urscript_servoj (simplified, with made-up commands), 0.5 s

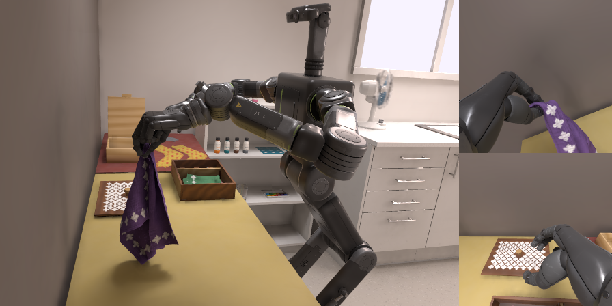R joints 58 78 -62 127 52 -41 88, 458 -231 250, 23 60 -77, 96 -25 8, 50, tips 15 14 124, 23 79 125, 7 79 125, -10 40 66, -22 39 60. L joints 69 64 -57 106 43 -55 52, 588 320 325, 45 -8 -89, -89 -7 -44, 0, tips 14 -36 126, 23 -49 125, 8 -50 126, -10 -43 56, -22 -41 51. Torso joints 342. Base. Camera 620 1213 587, -26 -92 -28, -97 25 7
right: servoj([1.0080, 1.3625, -1.0849, 2.2116, 0.8990, -0.7184, 1.5358])
right: rq_move(123)
right: set_thumb([0.015, 0.014, 0.124])
right: set_index([0.023, 0.079, 0.125])
right: set_middle([0.007, 0.079, 0.125])
right: set_ring([-0.010, 0.040, 0.066])
right: set_little([-0.022, 0.039, 0.060])
left: servoj([1.1999, 1.1149, -0.9907, 1.8473, 0.7537, -0.9604, 0.9040])
left: rq_move(255)
left: set_thumb([0.014, -0.036, 0.126])
left: set_index([0.023, -0.049, 0.125])
left: set_middle([0.008, -0.050, 0.126])
left: set_ring([-0.010, -0.043, 0.056])
left: set_little([-0.022, -0.041, 0.051])
set_torso([0.342])
set_base([0.000, 0.000, 0.0000])

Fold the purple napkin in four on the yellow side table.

right: servoj([0.8527, 1.3343, -1.0062, 2.2433, 0.5788, -0.5674, 2.0140])
right: set_ring([-0.010, 0.040, 0.065])
right: set_little([-0.021, 0.040, 0.059])
left: servoj([1.2188, 1.0161, -0.9355, 2.0689, 0.4530, -0.9414, 1.1110])
left: set_thumb([0.017, -0.058, 0.118])
left: set_index([0.020, -0.038, 0.121])
left: set_middle([0.005, -0.040, 0.121])
left: set_little([-0.021, -0.041, 0.051])
